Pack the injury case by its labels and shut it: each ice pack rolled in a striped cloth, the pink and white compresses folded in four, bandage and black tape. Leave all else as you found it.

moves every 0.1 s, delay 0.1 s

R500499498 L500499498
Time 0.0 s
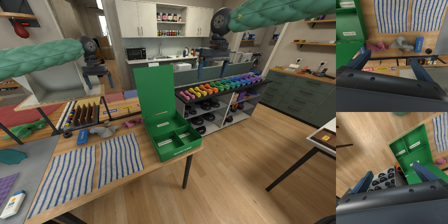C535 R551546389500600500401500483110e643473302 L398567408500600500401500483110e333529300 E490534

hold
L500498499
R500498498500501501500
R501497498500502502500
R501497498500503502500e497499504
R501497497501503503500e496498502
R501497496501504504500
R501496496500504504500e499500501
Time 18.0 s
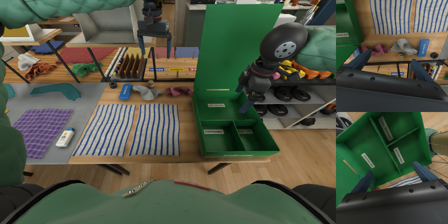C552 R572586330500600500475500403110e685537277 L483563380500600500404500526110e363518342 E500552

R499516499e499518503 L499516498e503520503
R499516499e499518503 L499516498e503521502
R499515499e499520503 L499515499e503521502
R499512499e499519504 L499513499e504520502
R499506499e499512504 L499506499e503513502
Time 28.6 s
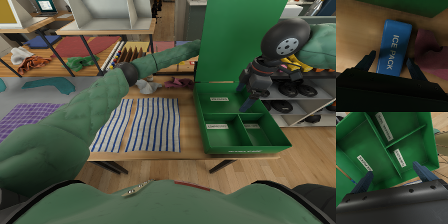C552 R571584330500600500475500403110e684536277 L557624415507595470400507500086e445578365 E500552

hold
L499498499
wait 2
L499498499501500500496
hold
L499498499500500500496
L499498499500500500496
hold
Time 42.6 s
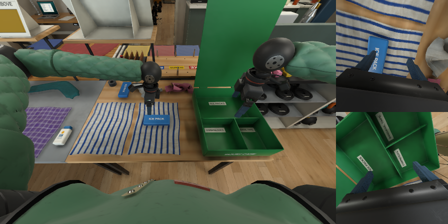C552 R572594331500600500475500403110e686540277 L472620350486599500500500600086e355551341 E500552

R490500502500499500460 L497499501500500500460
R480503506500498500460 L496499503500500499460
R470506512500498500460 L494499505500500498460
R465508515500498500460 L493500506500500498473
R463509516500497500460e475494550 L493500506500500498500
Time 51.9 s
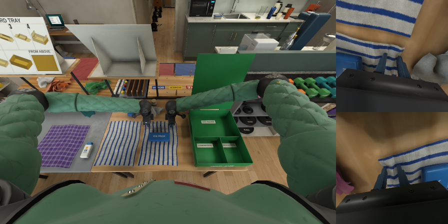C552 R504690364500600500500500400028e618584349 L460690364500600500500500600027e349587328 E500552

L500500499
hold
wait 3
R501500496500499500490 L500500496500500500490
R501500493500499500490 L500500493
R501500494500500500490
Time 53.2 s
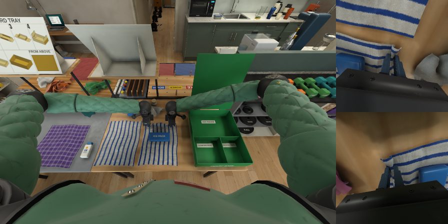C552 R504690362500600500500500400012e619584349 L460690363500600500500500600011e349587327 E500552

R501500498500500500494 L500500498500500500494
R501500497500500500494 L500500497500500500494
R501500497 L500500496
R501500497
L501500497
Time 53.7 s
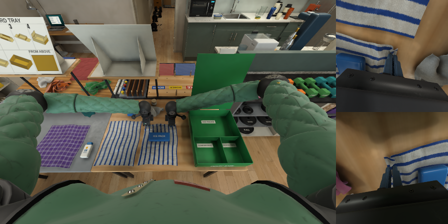C552 R504690362500600500500500400007e619584349 L460690362501600500500500600002e348587327 E500552

L501500498
hold
hold
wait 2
R501496498501500500500 L501496498501500501500e503497504
R501492498502500500500 L501492497503500501500
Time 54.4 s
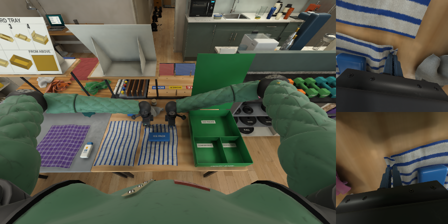C552 R504690361500600500500500400007e619584349 L460690362501600500500500600002e348588327 E500552

R501487497504500500500 L501488496505500500500
R501485495506500500500e501492502 L500485494506500500500
R500484493507500500500 L500484493506500500500
R500485492507500500500 L500485492506500500500
R501485491507500499500 L500486491507500500500
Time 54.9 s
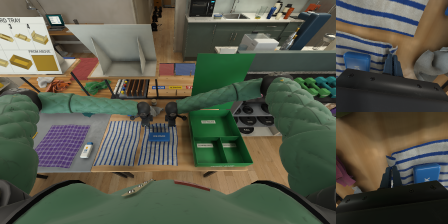C552 R504684359500600510500510400006e620581349 L460684359500600510500490600002e346585325 E500552

R501487490507500499500 L501487490507500500500
R501489489507500500500 L501489488507500500500
R501490488507500500500 L501490487508500501500
R501491486507500500500 L501491486508500501500
R501492486507500500500 L501492486507500500500
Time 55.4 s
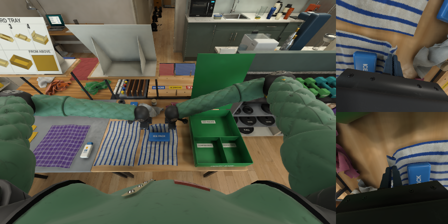C552 R504677353500597524500524403006e621580349 L460678353500597524500476597002e342585322 E500552

R501494487506500500500 L501493487506500500500e498501498
R501495488506500500500 L501495489505500500500e500500500
R501497491504500500500 L501496491504500500500
R501498493503500500500 L501497494503500500500
L501498496
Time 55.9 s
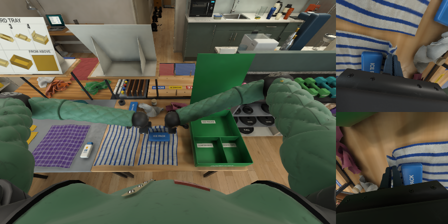C552 R504675349500595532500532405006e621581349 L460675349500595532500468595002e341586320 E500552

hold
hold
hold
R501498495501500500500 L501499496501500500500
R501498491503500500500 L501499492503500500500
R500499487504500500500e496504501 L500499487504500500500
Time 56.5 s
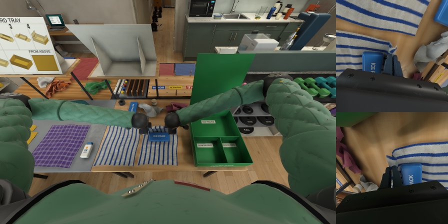C552 R504675348500594533500533406006e621582348 L460675348501594533500467594002e341586320 E500552

R500500485505500500500e494506501 L500499484505500501500
R501501484505500500500e495507500 L501500484506500501500
R501501483506500500500 L501501484506500500500
R501502484506500500500 L501502484506500500500
R501504485506500500500 L501503485506500500500
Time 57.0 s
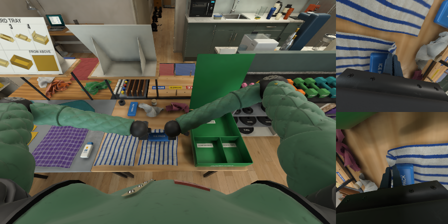C552 R504676341500591541500541409004e618586349 L460676341500591542500458591002e340590317 E500552

R501504487505500500500 L501504487505500500500
R501504488504500500500 L501504488504500500500
R501504491503500500500 L500504491504500500500
R501503494503500500500 L500503494
R501501497 L500501497
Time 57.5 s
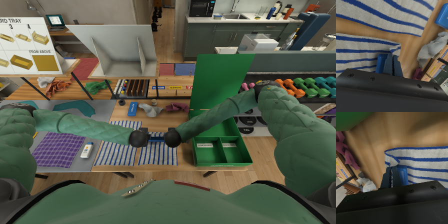C552 R504679335500587549500549413005e615592348 L460679335501587549500451587002e340596315 E500552

R501500498
L501499499
hold
R501498499500500500533 L501498499501500500536
R501497500 L501497500
R501496500 L501496500500500501500
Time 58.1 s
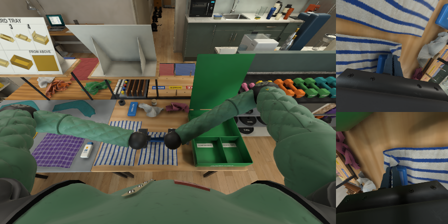C552 R504679334500587550500550413009e615593348 L460679334501586550500450586008e340597314 E500552

R501496500 L501496500
R501497500 L501496500
hold
R501498499
hold
hold
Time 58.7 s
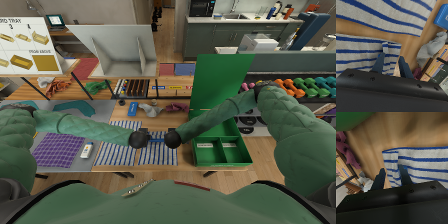C552 R504678335500587550500550413038e615592348 L460678335500586550501450586038e340596314 E500552

R498497500496500501512 L503497500496500499512
R496496501492500502500e504489502 L506495500492500498500
R494495502488499503500 L509495501489500497500e502486510
R492495502485499504500 L510496501485501497500e503485511
R491496502484499504500 L511496502484501496500e503485510
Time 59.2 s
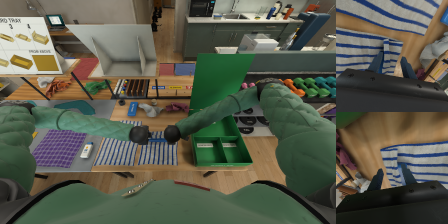C552 R502676335497592538500538408050e617589349 L463677335503592539499461592050e341593316 E500552

R492499501484499504500 L511498500484501496500
R492500501484499505500 L510500500484501496500
R492503500484499505500 L509503500484501496500
R494507499485499505500 L508507499485501496500
R495511498488499504500 L506510498487501496500
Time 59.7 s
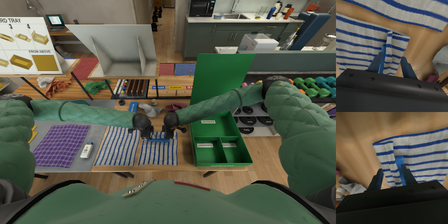C552 R497677336489599509499509400050e621585348 L467677336511599510499490599050e342588320 E500552

R498512496493499503500 L504511495492501497500
R500512492 L502510492
R501507487 L501506487
R501502483 L500501484
R501499482500500500500 L500499482
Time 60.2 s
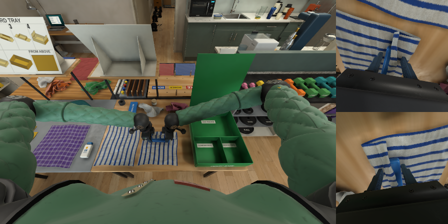C552 R496683332486599500500500400050e622589346 L469682332514599500500500600050e342590319 E500552

R501499482e497501501 L501499482
R501499482e497501501 L501500483
R501499483e499504499 L501499484
R501500484 L500499485
R501499486 L501499486
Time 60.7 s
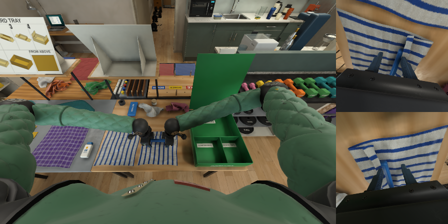C552 R496683324486599500500500400050e621591345 L469683324514599500500500600050e341592317 E500552

R501499489 L501499488
R501499492 L501499492e502498503
R500499495 Le502497504
L501499499
hold
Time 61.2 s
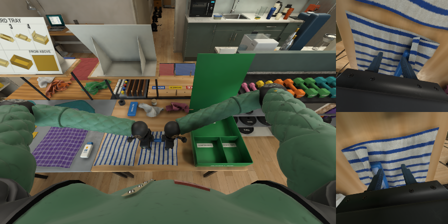C552 R496683320486599500500500400050e621593345 L469682320514599500500500600050e341592317 E500552

hold
R503496493500500499483 L498496493500500501483
R506493487500500497500 L495493487500500503500
R508491480500500496500 L492492480500500504500
R509491476500500495500 L490492475500500505500
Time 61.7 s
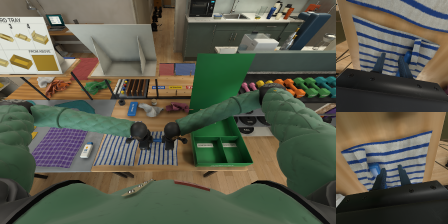C552 R497681317488599500500500400033e621593345 L467681317512599500500500600033e340592316 E500552

R509493472500500495500 L489494472500500505500
R508496472500500495500e492503503 L490497472500500505500
R508501472500500496500e492505502 L492501472500500505500
R507504472500500497500 L493504472500500504500
R506506474500500497500 L495506475500500503500
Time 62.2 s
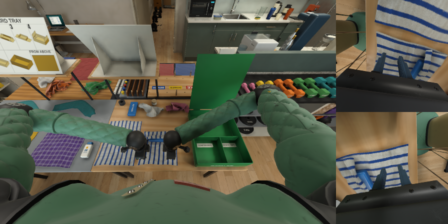C552 R501680303496600500500500400033e617595347 L462680303503600500500500600033e339594314 E500552

R505507479 L496506479500500502500
R504507483500500498500 L497506484500500502500
R503505488 L499505488
L500502494
R502500498
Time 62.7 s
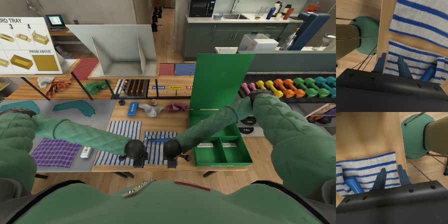C552 R503683294500600500500500400033e614602345 L460683294501600500500500600033e339599312 E500552

hold
hold
R500502499 L501501499e502497504
R500505499 L501504499
R501508498501500500500 L501508499501500501500
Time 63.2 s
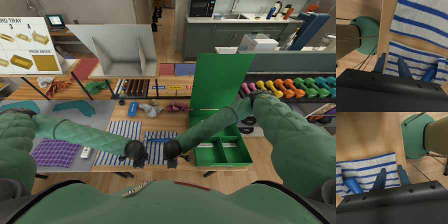C552 R503684294500600500500500400033e614602345 L460684294501600500500500600033e339599312 E500552

R501509498 L501510499502500501500
R501509499502500500500 L501509499
R501508499 L501508499501500500500
R501506499 L501506499
R500504499 L501504499
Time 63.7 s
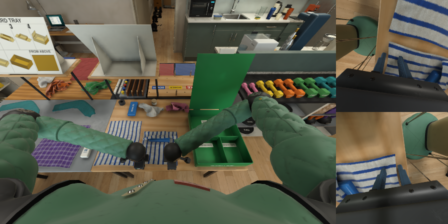C552 R503689294500600502500502400033e613605344 L460689294500600502500498600033e341602311 E500552

hold
R501500499
hold
hold
R501499502501500500489 L501499502501500500489
R501499504 L501499504
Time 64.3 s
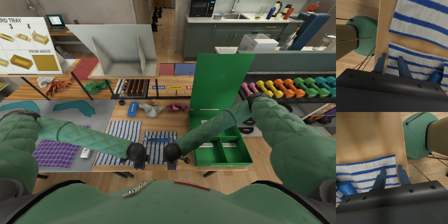C552 R503690294500600502500502400033e613606344 L460690294500600502500498600033e341602311 E500552

R501499503
hold
hold
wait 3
R500499502500500500490 L500499502500500500490
R500499504 L500499504
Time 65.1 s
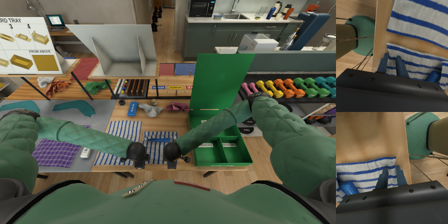C552 R503690295500600503500503400022e614605344 L460690296500600503500497600022e341602311 E500552

R501499503e501493503 L501499504
R501500501500500500497 L501500501500500500497
hold
R501499499500500500504 L500499498500500500503
hold
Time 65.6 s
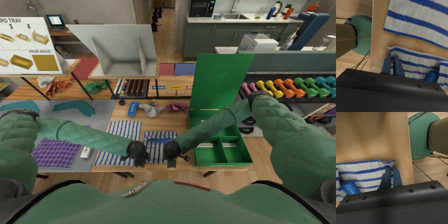C552 R503690297500600503500503400007e613604345 L460690297500600503500497600008e340601312 E500552

hold
hold
R501499499500500500494 L501500500500500500494
R501499500500500500494 L501500501500500500494
R501499501500500500494 L501499501500500501494
R501500501 L501500501
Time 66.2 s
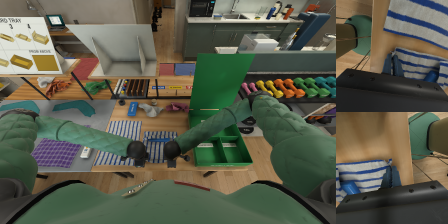C552 R503690297500600503500503400002e613604345 L460690297501600503500497600002e340601311 E500552

hold
hold
hold
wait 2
R501493501 L501493500
R501486502499500500500 L501486501499500500500
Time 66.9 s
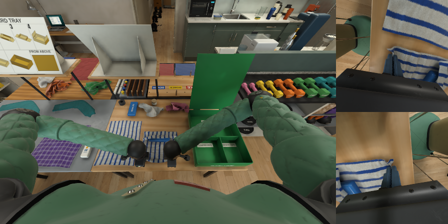C552 R503690298500600503500503400002e614603345 L460690298500600503500497600002e341601312 E500552

R501478504498500500500 L501478504498500500500
R501474506497500500500 L502474506497500500500e497481508
R501472509497500500500 L502472509497500500500e498479509
R501474511496500500500 L501474511496500500500e497478508
R501475513496500500500 L501475513496500500500
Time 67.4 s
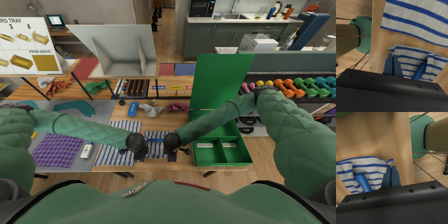C552 R503678301500600498500498400002e616596347 L460678302500600498500502600002e339594314 E500552

R501476515496500501500 L501475515496500500500
R501478517496500500500 L501477517496500500500
R501479519495500500500e508476503 L502479519495500500500
R501481521495500500500 L501482521495500500500
R501484523495500500500 L501484523495500500500
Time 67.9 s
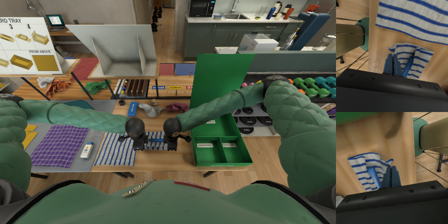C552 R503667311500599490500490401002e620585348 L460667311500599490500510599002e338585317 E500552

R501488523495500500500 L501487523495500500500
R501490525495500500500 L501490525495500500500
R501493526495500500500 L501493526495500501500
R501495526495500501500 L501495526495500501500e507491511
R501496527495500501500 L501496527495500500500
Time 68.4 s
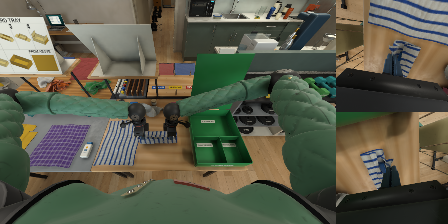C552 R503662324500598480500480402002e624577348 L460662324500598481500519598002e338579320 E500552

R501498526495500500500e500493502 L501498526495500500500
R501501526495500500500 L501502525495500500500
R501505525495500500500 L501505525495500500500
R501509524495500500500 L501508525495500500500
R501511523495500500500 L501510524496500500500
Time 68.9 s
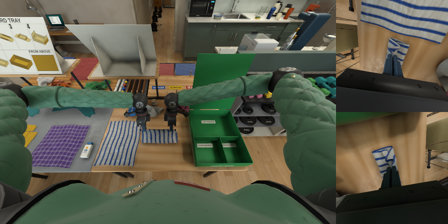C552 R503663340500595470500470405002e624576348 L460663340500595470500530595002e343577325 E500552

R501513522495500500500 L501513522495500500500
R501515520495500500500 L501515519495500501500
R501516516496500500500 L501516516495500501500e515507512
R501515513496500500500 L501515513496500500500
R501511509497500500500 L501511508497500500500
